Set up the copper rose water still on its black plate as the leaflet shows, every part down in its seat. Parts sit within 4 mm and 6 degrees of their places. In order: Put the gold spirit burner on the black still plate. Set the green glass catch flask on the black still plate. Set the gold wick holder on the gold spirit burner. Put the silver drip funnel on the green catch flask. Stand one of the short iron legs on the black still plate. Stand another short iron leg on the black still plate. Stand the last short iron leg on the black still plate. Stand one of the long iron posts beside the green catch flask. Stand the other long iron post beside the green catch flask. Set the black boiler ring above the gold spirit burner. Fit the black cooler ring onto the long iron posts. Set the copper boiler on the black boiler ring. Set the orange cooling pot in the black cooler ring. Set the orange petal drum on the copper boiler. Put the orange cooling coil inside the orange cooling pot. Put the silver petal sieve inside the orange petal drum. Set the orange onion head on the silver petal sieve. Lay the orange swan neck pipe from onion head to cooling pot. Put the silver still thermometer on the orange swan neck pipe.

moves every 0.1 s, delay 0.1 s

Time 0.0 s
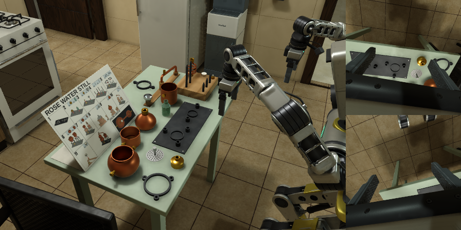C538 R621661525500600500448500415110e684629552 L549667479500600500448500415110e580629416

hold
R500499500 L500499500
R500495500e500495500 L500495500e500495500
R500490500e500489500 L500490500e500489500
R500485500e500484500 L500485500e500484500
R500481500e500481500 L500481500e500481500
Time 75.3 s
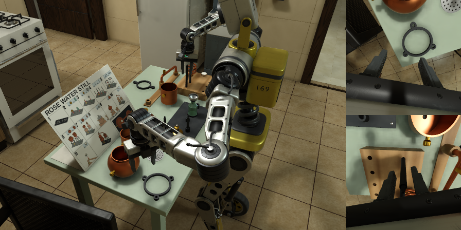C538 R516703599500600500402500519032e577629631 L471700432500600500588500548066e522638382

hold
hold
hold
R500500500500500500468
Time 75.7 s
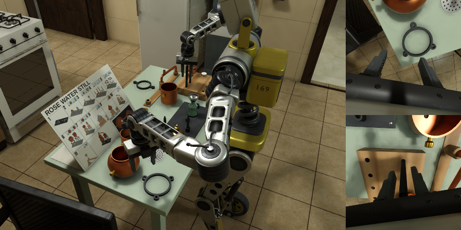C538 R516706599500600500402500519032e577630631 L471700432500600500588500548066e522638382

hold
hold
hold
R500492500
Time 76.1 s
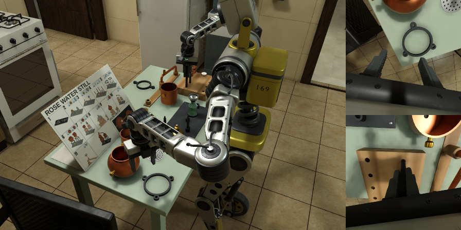C538 R516706599500600500402500519011e577630631 L471700432500600500588500548066e522638382

R500478500
R500469500
R500469500
R500478500
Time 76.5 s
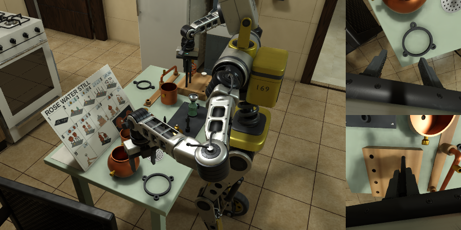C538 R516697599500600500402500519011e579628631 L471700432500600500588500548066e522638382

R500490500
hold
hold
R494490489500499500500
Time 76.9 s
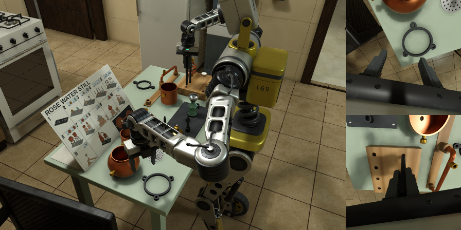C538 R516692600500600500402500519011e580627631 L471700432500600500588500548066e522638382

R488480477499498500500
R483473468499496500500e469484496
R481470463499496500500
R480469460499496500500
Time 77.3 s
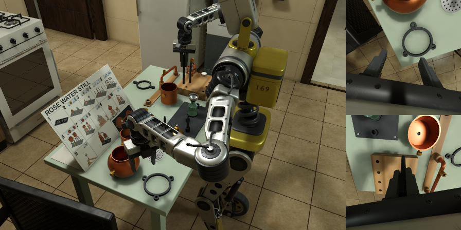C538 R510684589500600499401500515011e571623631 L471700432500600500588500548066e522638382

R482472458499495500500
R486480454499494501500
R493490450499494501500e462486482
R502504450500494500500
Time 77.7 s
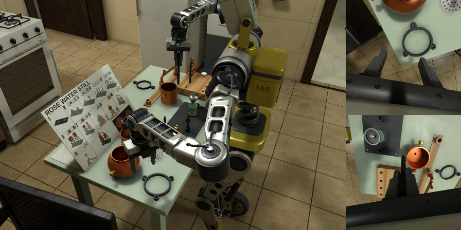C538 R503673569500600498400500507011e554616625 L471700432500600500588500548066e522638382

R509517453500495500500
R515527457500495500500
R519531461500495500500
R519532464501496500500
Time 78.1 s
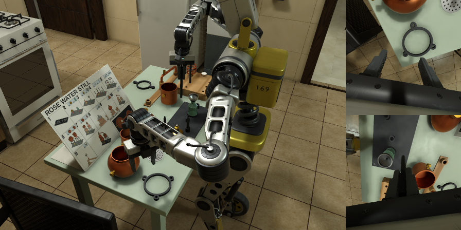C538 R508682549500600499400500499011e538615616 L471700432500600500588500548066e522638382

R518532467501496500500
R513529476500497500500
R507523487e487511488
R503513495
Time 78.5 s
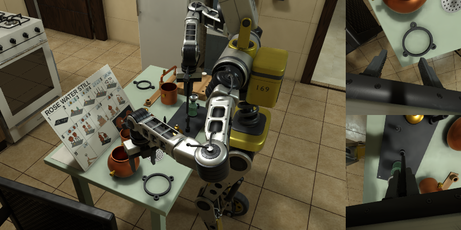C538 R515695537500600500400500494011e525622607 L471700432500600500588500548066e522638382

hold
R500499500500499500500
hold
hold
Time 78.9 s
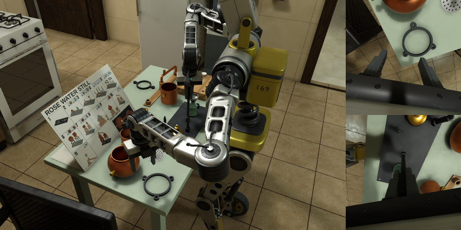C538 R515697536500600500400500493011e524623605 L471700432500600500588500548066e522638382

R500500500
R500502501
R500505500
R500505500
R500505500
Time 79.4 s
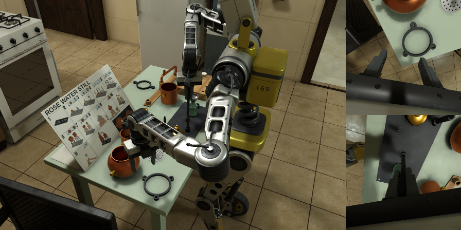C538 R515698536500600500400500493011e524624605 L471700432500600500588500548066e522638382

R499505500
R500505500
R500505500
R500505500
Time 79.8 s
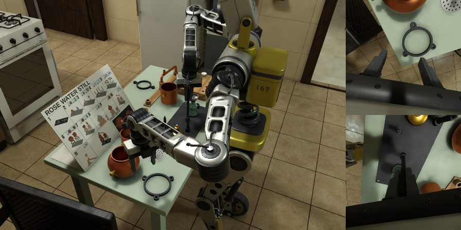C538 R515701536500600500400500493011e524625605 L471700432500600500588500548066e522638382

R500505500
R500505500
R500505500
R500505500
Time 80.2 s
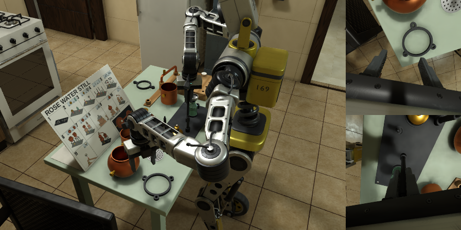C538 R515703536500600500400500493011e523627605 L471700432500600500588500548066e522638382

R500505500
R500505500
R500504500
hold
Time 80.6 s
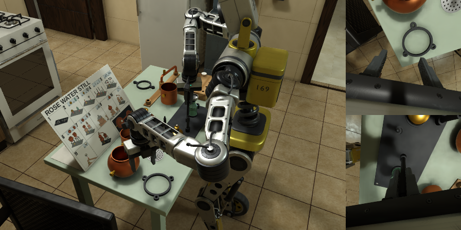C538 R515706536500600500400500493011e523628605 L471700432500600500588500548066e522638382

hold
R500500500
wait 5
R500500500500500500521
hold
hold
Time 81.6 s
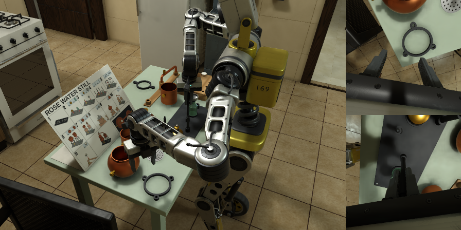C538 R515706536500600500400500493013e523628605 L471700432500600500588500548066e522638382

hold
R500495500
R500487500
R500477500
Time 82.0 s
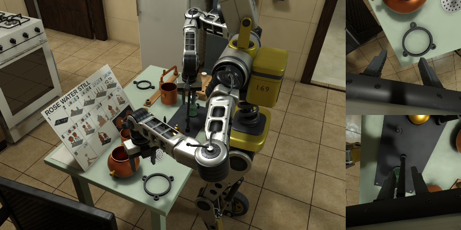C538 R515705536500600500400500493032e523628605 L471700432500600500588500548066e522638382

R500470500
R500467500
R500468500
R501472507499498500500
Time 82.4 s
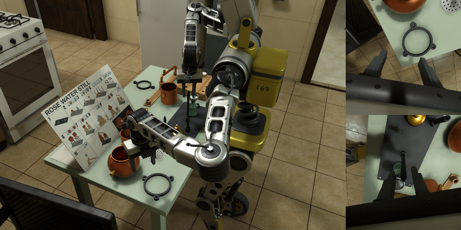C538 R515693536500600500400500493032e525621606 L471700432500600500588500548066e522638382

R502477520498494500500
R503483533497490499500
R503490543496487499500
R504496549495485499500e558506536
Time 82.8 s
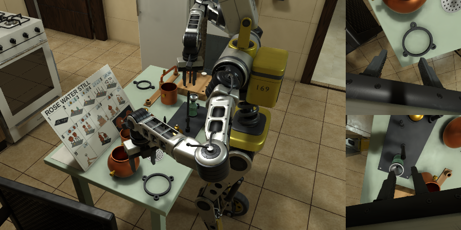C538 R516682544500600497401500484032e535616615 L471700432500600500588500548066e522638382

R505497550495485498500e558508529
R504496550496485498500
R504496550496484498500
R505496550496484498500
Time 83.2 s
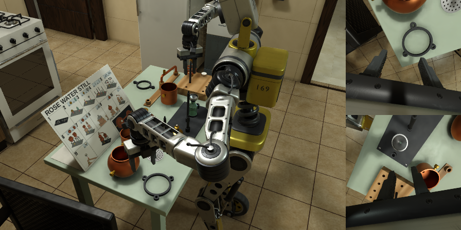C538 R518680566504599490407500463032e560620628 L471700432500600500588500548066e523638382

R505496550496484498500
R505496550496484497500
R505496550497484497500
R505496550497484497500
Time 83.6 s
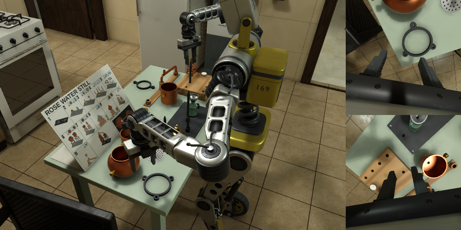C538 R520678588510598484418499442032e577625631 L471700432500600500588500548066e523638382

R505496550497485496500
R504504539498488497500e504500500
R501518521499493498500e500501500
R500527507
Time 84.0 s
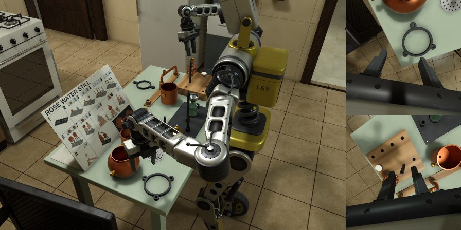C538 R522678609518597482432499427032e583626631 L471699432500600500588500548066e522638382

R499528501501499500500
R500527499
R500527500
R499527500
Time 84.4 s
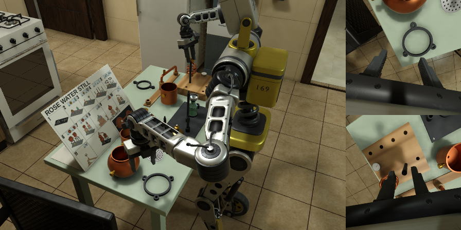C538 R522690610520596483434500425032e582628631 L471700432500600500588500548066e522638382

R499527500
R500525500
R500522500
R500516500
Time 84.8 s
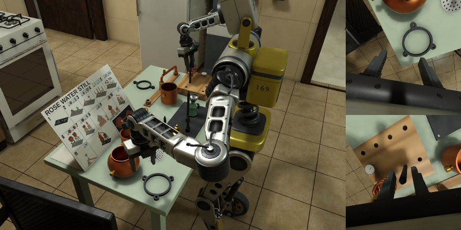C538 R522701610520596483434500425032e580631631 L471700432500600500588500548066e522638382

R500507500
hold
hold
R500500500500500500468
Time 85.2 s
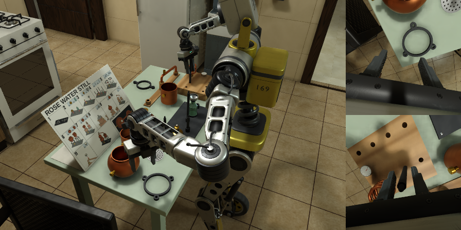C538 R522705610520597483434500425032e579632631 L471700432500600500588500548066e522638382

hold
hold
hold
R500492500
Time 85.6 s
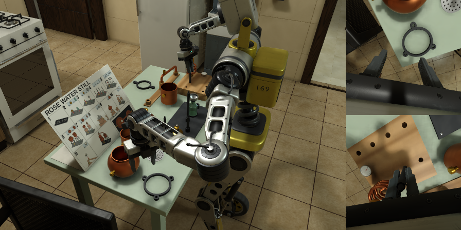C538 R522705610520597483434500425011e579632631 L471700432500600500588500548066e522638382

R500478500
R500469500
R500469500e505490500 Le500500500
R500478500
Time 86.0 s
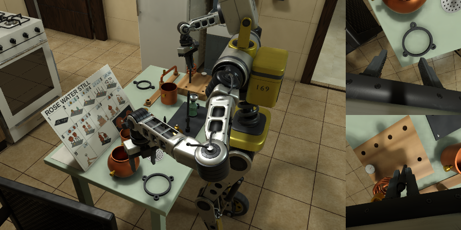C538 R522698610519597483434500425011e581631632 L471700432500600500588500548066e522638382

R500490500
hold
hold
R501492492
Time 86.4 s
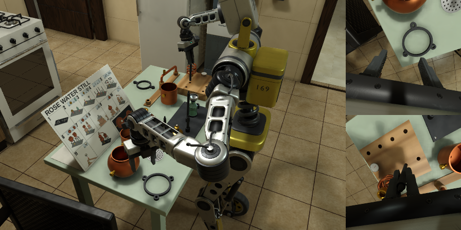C538 R522692610520597483434500425011e582629631 L471700432500600500588500548066e522638382

R503485482
R505487469501500501500
R506493458
R507498453
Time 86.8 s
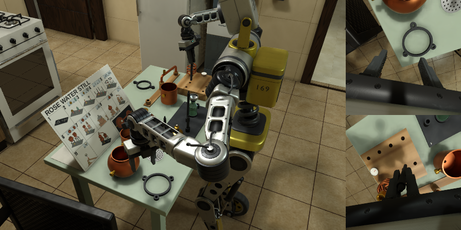C538 R523688603519597484434500425011e582628631 L471700432500600500588500548066e522638382

R507501452
R507504452e480496499
R508508453
R507511456
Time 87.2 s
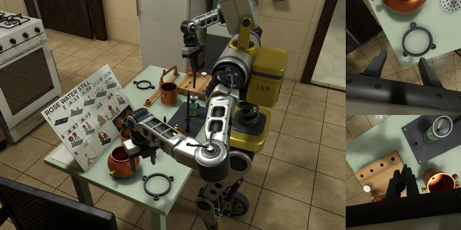C538 R526688582519597484434500425011e575627631 L471700432500600500588500548066e522639382

R506513460
R504515472499500500500
R503516485
R501511494
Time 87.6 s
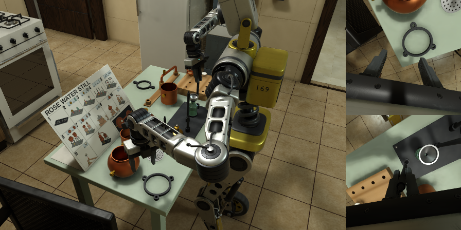C538 R529694565519597484434500425011e563629630 L470700432500600500588500548066e523639382

hold
hold
hold
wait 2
R500502500
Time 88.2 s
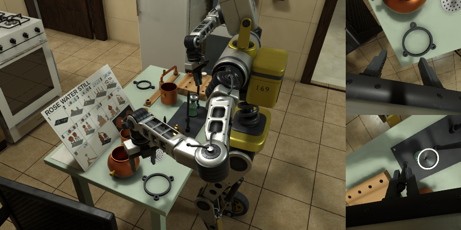C538 R530697564519597483434500425011e562630629 L471700432500600500588500548066e523639382

R500504500500500499500
R500505500
R500505500
R500505500
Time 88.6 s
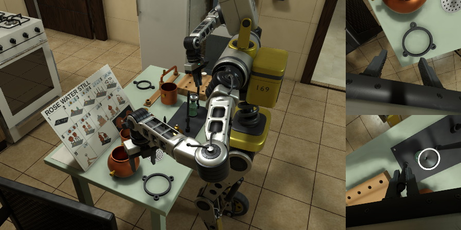C538 R530698564520597483434501425011e561631629 L471700432500600500588500548066e523639382

R500505501
R500505501
R500505500
R500506500
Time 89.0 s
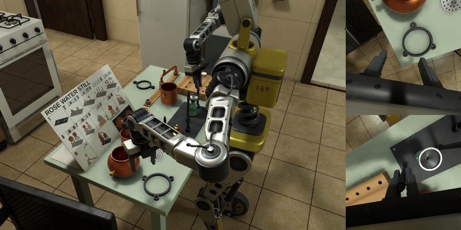C538 R529701564520597483434500425011e561632629 L471700432500600500588500548066e523639382

R500505500
R500505500
R500505500
R500505500
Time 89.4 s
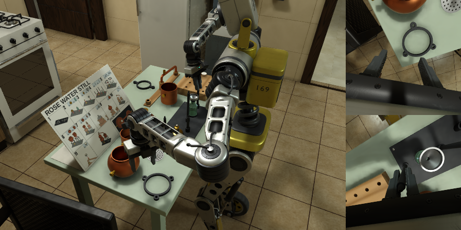C538 R530703564520597483434500425011e561633629 L471700432500600500588500548066e523639382

R500505500
R500503500
R500500500
hold
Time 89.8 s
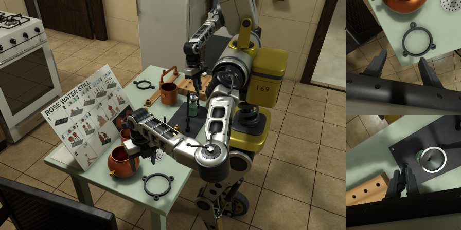C538 R530705564520597483434500425011e561634629 L471700432500600500588500548066e523639382

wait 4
R500500500500500500521 L500514500499500500464
L500530500499500499500
L499541499499500499500e483488503
R500498500 L499546500e477486505
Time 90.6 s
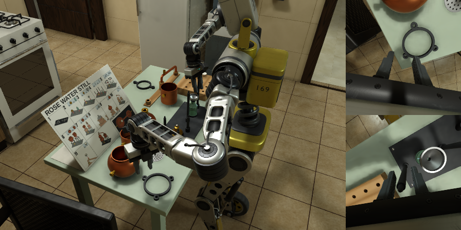C538 R530705564520597483434500425032e561634629 L471706432501600499588500548030e520638382

R500491500 L500541501501500501500e479490505
R500482500 L500530501
R500473500 L501515500501500501500
R500468500 L500504500
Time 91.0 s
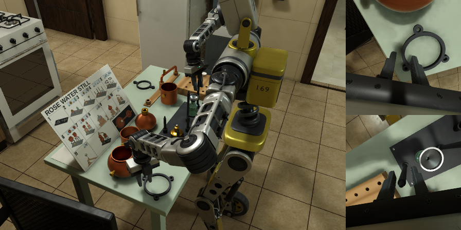C538 R530701564520597483434500425032e561632629 L470723432500600500588500548030e512633385

R501467500
R500468500500501500500
R496468500501505501500
R492468501502509502500
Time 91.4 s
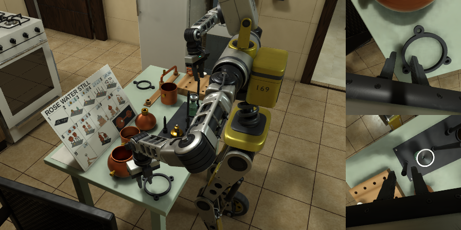C538 R530687564519597483434500425032e563627629 L470724432500600500588500548030e511633385

R488470503504513503500e502483500
R486473504505516504500e500482498
R486474504505517504500
R487473506505517504500
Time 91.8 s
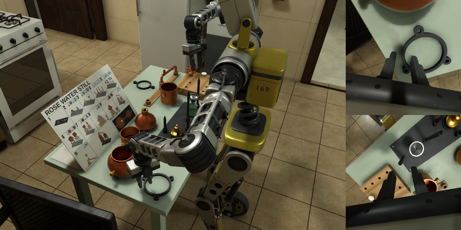C538 R525673565512598486421500439032e564620629 L470724432500600500588500548030e511633385

R490470509506517504500
R493467512507517503500
R497464516506516502500
R499463519506516502500e512484498
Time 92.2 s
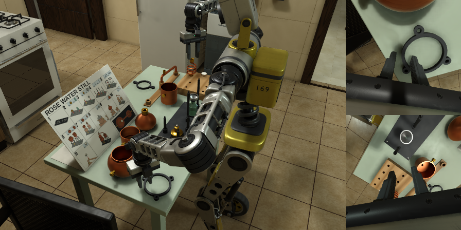C538 R520660569503600493408500462032e565613628 L470724432500600500588500548030e511633385

R501474516505513501500e510487498
R501486511503508501500
R500495506502504500500
R500499502
